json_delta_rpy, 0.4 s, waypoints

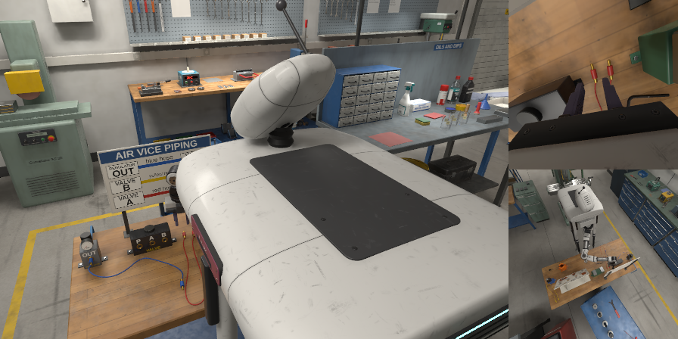R 755 119 77, 7 -1 -100, -16 -99 0, 33. Base. Camera -370 303 880, 81 -37 -46, -41 -91 0

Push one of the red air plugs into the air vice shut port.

{"arm": {"position": {"x": -3.2, "y": -1.7, "z": -66.6}, "rotation": {"roll": -0.2, "pitch": 0.1, "yaw": -0.2}}}
